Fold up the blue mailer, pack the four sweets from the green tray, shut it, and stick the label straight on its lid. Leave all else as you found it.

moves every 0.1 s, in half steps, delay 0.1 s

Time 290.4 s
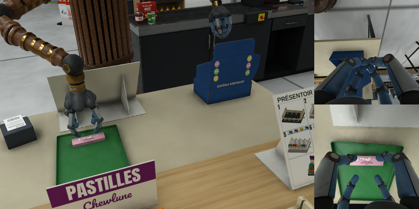C529 R414662504500600500590500457083t500448679i551500679m500551679r449500679e330554555 L595622678516590459550528582012t500519676i509503676m500488676r490504676e563528804

Lt500491496i489499493m499512493r511499493
Lt500479488i472499480m500529480r528499480
R501500502 Lt500472481i463499467m500539468r538499468
Lt500480487i471499477m500530477r529499477
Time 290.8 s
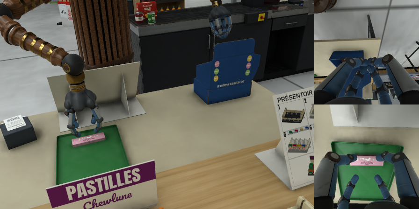C529 R414662504500600500590500457083t500448679i551500679m500551679r449500679e330554555 L595622678516590459550528582004t500515675i507503675m499491674r492504675e563528804

Lt500486491i479500484m501521485r522499484
Lt500492495i487500491m501513491r514500491
Lt500498498i495500497m501505497r505500497
Lt500504501i503501502m501497502r497500502
hold
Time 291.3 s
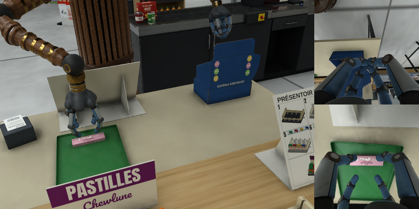C529 R414662504500600500590500457083t500448679i551500679m500551679r449500679e331554555 L595622678516590459550528582007t500517676i508503675m499490675r491504675e563528804

Lr498499501
Lt500492497i492500495m501508495r508499495
Lt500480489i474499481m501526481r526499481
Lt500471480i462499465m501539466r538499466
Lt500479486i470499475m500530476r529499476
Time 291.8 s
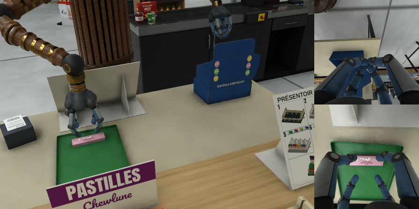C529 R414662504500600500590500457083t500448679i551500679m500551679r449500679e331554555 L595622678516590459550528582008t500517676i508504676m500490675r491504675e563528804

R499504503 Lt500486490i478499483m500522484r521498484
R499532503e510516498 Lt500492495i486499491m500514491r513499491
R499560503e518530496 Lt500498498i494499496m499505496r505499496
R499556503 Lt500503502i503499502m499497502r497500502
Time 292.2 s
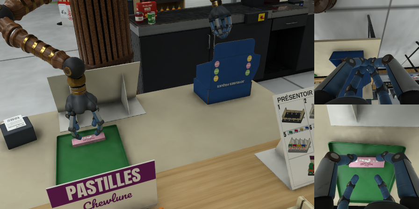C529 R414667505500600500590500457083t500448679i551500679m500551679r449500679e331555555 L595622678516590459550528582005t500516675i508503675m500491675r492503675e563528804

R499536503 Lt500503502i503500502m499496502r496500502
R496524502 Lt500502501m499498501
R499518503 Lt500495497i494500496m499507496r506500496
R501510502 Lt500482489i476499482m500525482r525499483
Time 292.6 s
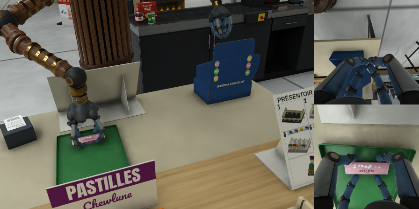C529 R414676505500600500590500457083t500448679i551500679m500551679r449500679e333561555 L595622678516590459550528582012t500519677i510503677m499487676r488503676e563528804

Lt500472481i463499467m500538468r537499468
Lt500478485i470500475m500530475r530499475
Rt500504500i497500500m500497500r503500500 Lt500485490i478500483m500522483r522499483
Rt500506500i495500500m500495500r505500500 Lt500491494i486500490m501514490r514499490
Rt500506500m500495500 Lt500497498i494499496m501506496r506499496
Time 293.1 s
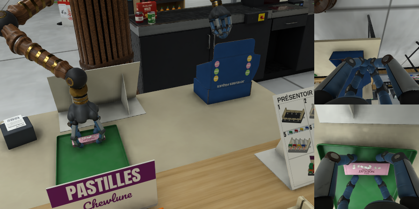C529 R414676505500600500590500457082t500449679i551499679m500551679r449500679e334561555 L595622678516590459550528582004t500515675i507503674m499491674r492503674e563528804

Rt500506500i495500500m500495500r505500500 Lt500503502i503499502m501497502r497500502
R499502503500502500500t500506500i495500500m500495500r505500500 Lt500504501i504499502m501496502r496500502
Rt500506500i495500500m500495500r505500500
Rt500501500i495501500m501500500r501500500 Lt500495498i494500497m501506496r507499497
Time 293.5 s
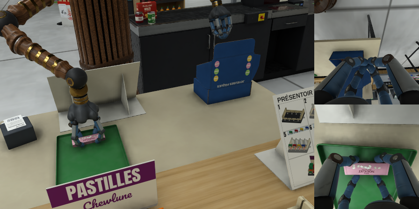C529 R414676505500600500590500457070t500456679i546499679m500546679r454500679e334562555 L595622678516590459550528582010t500518676i509503676m499488676r490503675e563528804

Ri495501500m500501500 Lt500482490i475499483m500525483r525499483
Rt500505498i496501498m500494498r506500498 Lt500472482i463499468m500538468r538499468
Rt500509497i492500497m500489497r511500497 Lt500479486i470499475m500531475r531499475
Rt500512496i488500495m501484495r516500495 Lt500485490i478500483m500522483r523499483
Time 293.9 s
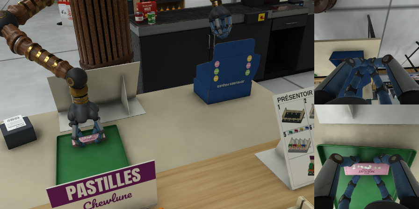C529 R414676505500600500590500457067t500458679i542500679m499545679r455500679e334562555 L595622678516590459550528582004t500514675i507502674m500491674r493503674e563528804

R498502501i488501496m501486496 Lt500491494i486500490m500514490r515498490
Rt500509497i489503496m502489496r513497496 Lt500497498i494501496m499506496r507498496
Rm503490497r512495496 Lt500503501i503501501m500498501r498498501
R498500501i490505497 Lt500504502i504501502m500497502r497499502
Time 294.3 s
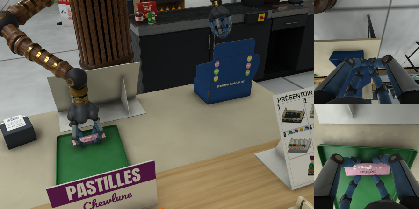C529 R414676505499600500590500456060t500461678i540497678m498540678r458503678e334562555 L595622678516590459550528582006t500515675i508502675m500490675r492502675e563528804

R498494501
R498484501m504490497r512493496 Lt500496498i494501497m500506497r506499497
R500466500 Lt500483490i475500483m500524483r523499483
R499450503e493470494 Lt500473481i463500468m499537468r536499468
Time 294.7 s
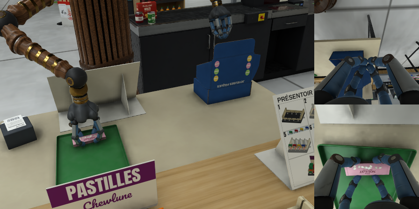C529 R414675505500600500590500457060t500461678i540498678m498540678r458503678e333561555 L595622678516590459550528582011t500518677i511503676m500487676r490502676e563528804

R499442503i489505496m505490496r513493496e491466495 Lt500479485i470500475m499529475r529499475
R498442501e491466495 Lt500486491i478500484m499521484r521499484
R500464500i489506496r513492495 Lt500492495i486499491m500513491r513500491
R499488503 Lt500498499i494499497m500505497r505500497
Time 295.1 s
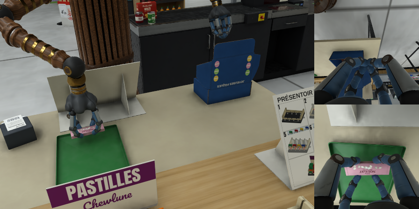C529 R414664505500600500590500457060t500461679i540498678m498540678r458502678e331554554 L595622678516590459550528582004t500514675i507503674m500491674r493502674e563528804

R499498503 Lt500504502i503499502m500498502r496500502
Ri490507496m506490496r512491495 Lt500504501i504498502m501497502r495501502
Lt500503501
Lt500494497i493499495m501508495r508500496
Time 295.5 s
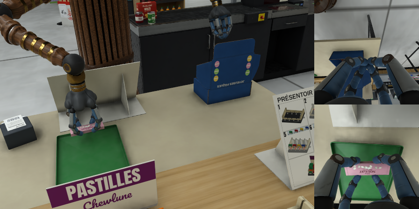C529 R414662505500600500590500457060t500461679i540498678m498540678r458502678e330553554 L595622678516590459550528582010t500518676i509503676m500488676r490502675e563528804

Lt500481489i475499481m500525481r527499482
Lt500471480i463499466m500537466r539499467
Lt500479486i471499475m500530475r531499475
Ri490508496m507490497 Lt500486491i479499484m500522484r523499484
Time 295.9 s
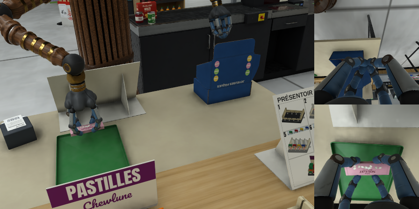C529 R414662505500600500590500457060t500460679i540498678m498540678r458502678e330553554 L595622678516590459550528582003t500513674i508502673m501490673r493502674e563528804

Lt500492495i487500491m500514491r515498491
Lt500498498i495500497m499507497r507498496
Rm508490496 Lt500503501i503501502m499499501r498498501
Lt500504502i504501503m499497502r496499502
hold
Lt500501500i501500500m500501500r500499500
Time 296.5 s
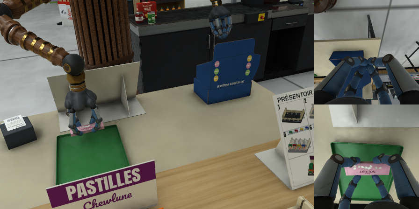C529 R414662505500600500590500457060t500461679i540499678m498540678r458502678e330553554 L595622678516590459550528582011t500518676i511503675m500487676r490501676e563528804

Lt500486492i481499487m500519487r518499487
Lt500475483i465499472m500534472r533499472
Ri489509496m509490496 Lt500473481i463499468m499536467r536499468
Lt500481487i471499477m499528477r528499478
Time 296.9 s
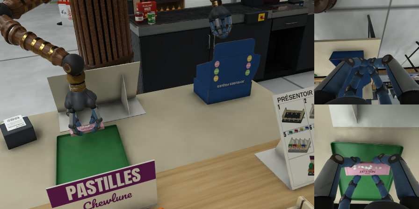C529 R414662505500600500590500457060t500461679i540499678m498540678r458502678e330553554 L595622678516590459550528582003t500513674i507502673m501490673r493501673e563528804

Lt500487492i478499485m500521485r520500485
R519484507 Lt500493495i486499491m500514491r512500491
R552460518 Lt500499499i494498497m500506497r504501497
R579446528 Lt500504502i503498502m500498502r496501502
R587448531e548486465 Lt500505502i504499503m500497502r495501503
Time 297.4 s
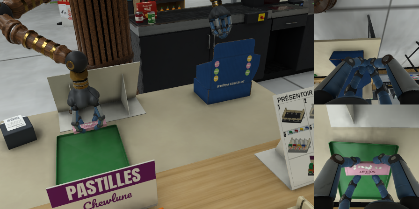C529 R419658506500600500590500456060t500461679i540499678m498540678r458502678e333552552 L595622678516590459550528582006t500515675i508502674m501489674r492502674e563528804

R591460531e557486461 Lt500503501
R594470532e566496461 Lt500495498i494499497m500507496r506500497
R595476536e571502463 Lt500482490i476499482m500525483r525499483
R595478534e575504466 Lt500472481i463499467m500538468r538499468
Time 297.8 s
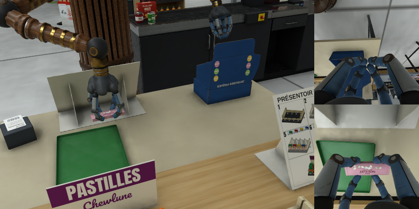C529 R437650512500600500590500456060t500461679i540499678m498540678r458502678e344549545 L595622678516590459550528582013t500519676i512502677m500487676r488503676e563528804

R595480534e580508468 Lt500476483i466499470m500534471r534499471
R596478533e583502469 Lt500483488i474499479m500526479r526499479
R595478536e584502473 Lt500489493i482500487m500518487r519498487
R594478536e584504477 Lt500495496i490500493m499510493r511499493
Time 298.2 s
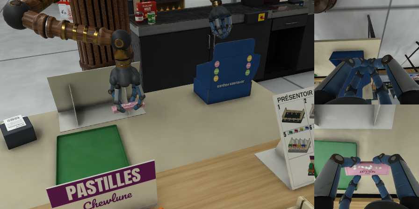C529 R461645520499600500590500456060t500461679i540499678m498540678r458502678e361550537 L595622678516590459550528582003t500514674i508502674m500491674r493502674e563528804

R588482539e584506481 Lt500501500i498500499m499502499r502499499
R583484546e579504486 Lt500505502i505501502m499496502r496500502
R574486552e576504489 Li504501502r496500502
R567490555e569506493 Lt500502501
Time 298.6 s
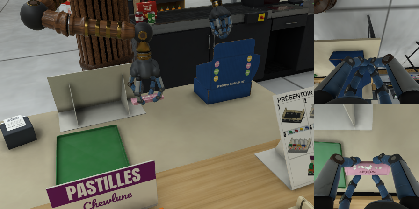C529 R482641529499600500590501456060t500461679i540499678m498540678r458502678e379550533 L595622678516590459550528582009t500517676i510502675m500488675r490502675e563528805

R561492560e565510497 Lt500489494i484499490m500517490r516499490
R555492567e561508499 Lt500476486i467499476m500533476r532499476
R547496573501502497500e560510501 Lt500472481i462499467m500539467r538499467
R540500578 Lt500479486i470500476m500531476r530499476
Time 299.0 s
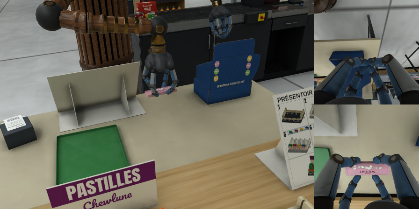C529 R496639542499600500590500456060t500461679i540499678m498540678r458502678e394551532 L595622678516590459550528582004t500515675i508503674m500491674r492503674e563528805

R534502584 Lt500486490i477499483m501523483r523500483
R527504589 Lt500491494i485499490m501515490r515500490
R521506594e552516509 Lt500497498i493499496m501507496r507500496
R514508599e552512509 Lt500503501i502499501m501498501r498501501
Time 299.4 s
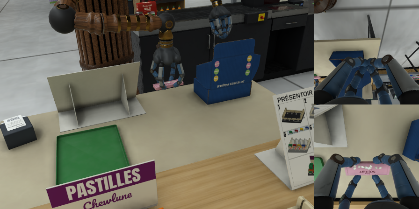C529 R505640561500600500590500455060t500461679i540499678m498540678r458502678e405555533 L595622678516590459550528582004t500515675i508503674m500491674r492503674e563528805

R513510600 Lt500504501i504500502m501496502r496501502
R512512598 Lt500503501
R519510590 Lm500499501
R528510582e569516521 Lt500488494i483499490m500517490r516500490
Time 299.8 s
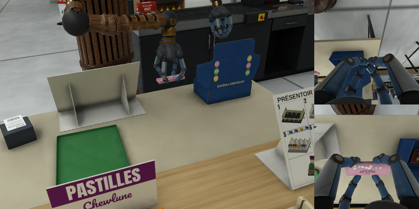C529 R508642580500600500590500455060t500461679i540499678m498540678r458502678e416560536 L595622678516590459550528582012t500519676i511503676m500487676r489503676e563528805

R537510571 Lt500476485i467499475m500534475r532499475
R545510561 Lt500472480i462499466m500539466r538499467
R554510550 Lt500479486i469499475m500531475r530499476
R562508540 Lt500485490i477499483m500523483r523498483
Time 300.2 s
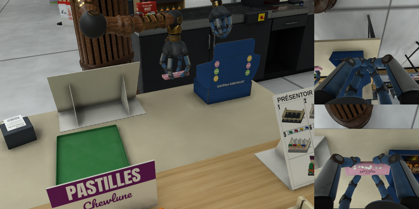C529 R517645599500600500590500456060t500461679i540499678m498540678r458502678e431564541 L595622678516590459550528582003t500515675i507503674m500492674r493503674e563528804

R571508529e576502536 Lt500491494i485500490m499515490r515498490
R579508519e577496538 Lt500497498i493500496m499507496r507498496
R590506509e576498540 Lt500503501i502501501m499498501r498499501
R596508502e575498545 Lt500504502i504501502m500496502r496499502
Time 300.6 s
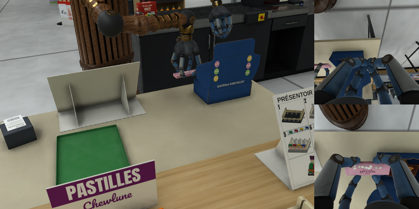C529 R531647606499600500590501456060t500461679i540499678m498540678r458502678e447565549 L595622678516590459550528582005t500516675i508503674m500491675r492503674e563528804

R599508496e575496549
R600506494499502498500e576494555 Lt500501500
R600506494e576494560 Lt500488493i484499490m500517489r516499490
R601506496e576492566 Lt500476485i467499475m500534475r533499476
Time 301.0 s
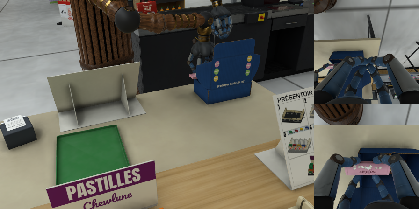C529 R556650606498600501589502455060t500461679i540499678m498540678r458502678e464564560 L595622678516590459550528582013t500520677i511504676m500487677r488503676e563528804

R594514494e569496570 Lt500472480i462499466m500539466r538499467
R576528494e558504568 Lt500479486i469499475m500531475r530499475
R550544495e539514557 Lt500485490i477498483m500523483r523499483
R520552495e519522537 Lt500491495i484498490m500515490r515500490
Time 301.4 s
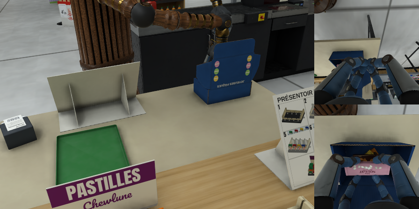C529 R575653605498600501589502455060t500461679i540499678m498540678r458502678e479563575 L595622678516590459550528582003t500515674i507503674m500492674r493503674e563528804

R500548496 Lt500497498i492498496m500507496r507500496
R496534495 Lt500503501i501499501m500499501r498501501
R496520500t499504498i495504498m504495498r506496498 Lt500504502i503499502m500497502r496501502
R498506501t500501500i499500500m500499500r501500500 Lt500503501
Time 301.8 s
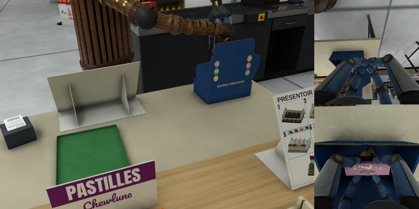C529 R580665605499600500589501455060t500461679i540499678m498540678r458502678e482568580 L595622678516590459550528582008t500517676i509503675m500490676r491503675e563528804

Rt500499500i501500500m500501500r499500500 Lt500501500m500499500
Rt500498500i502501500m501502500r499499500 Lt500488493i485499489m500516489r516499490
Rt500497500i503501500m501502500r498499500 Lt500476485i468499474m500532474r532499475
Rt500497500i503501500m501503500r497499500 Lt500472481i462499466m500538466r538499467
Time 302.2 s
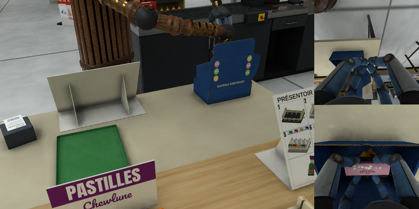C529 R580666605500600500589500455063t500459679i541498678m497542678r456503678e482568581 L595622678516590459550528582009t500518676i509503675m500489675r491504675e563528805

Rt500489500i510502500m502510500r490498500 Lt500479486i470499475m500530475r530499475
Rt500486500i514502500m503514500r486497500 Lt500486491i478500483m500523483r523499483
Rt500486500i514502501m503514501r486497501 Lt500492495i485500490m499515490r515498490
Ri511501501m502511501r490498501 Lt500497498i493501496m499507496r507498496
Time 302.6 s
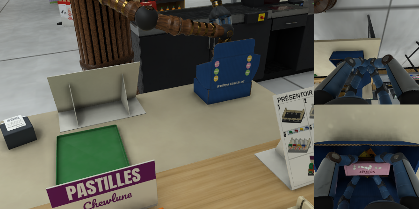C529 R580666605500600500589500455081t500449678i550500678m499550678r449501678e482568581 L595622678516590459550528582004t500515675i507503674m500491674r493503674e563528804

Rt500501500i503500501r493499501 Lt500503501i502501501m499498501r498498501
Rt500504500i497500500m501505501 Lt500504502i504501502m500496502r496499502
Ri495500500m501503501r497500500 Lt500503501
Rm500501501r499500501 Li502501501
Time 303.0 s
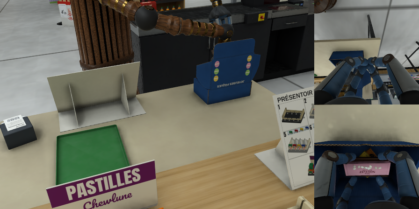C529 R580666605500600500589500455094t500445678i558500679m501559678r440499679e482568580 L595622678516590459550528582011t500518676i510503676m499488676r490503676e563528804

Rm500500501r500500501 Lt500488494i484500490m500517490r516499490
Rm500499501r502500501 Lt500476485i468499475m500534475r533499475
Rm500499501 Lt500472480i462499466m500539466r538499466
R496500500m499498500r503501500 Lt500479486i469499475m500531475r530499475
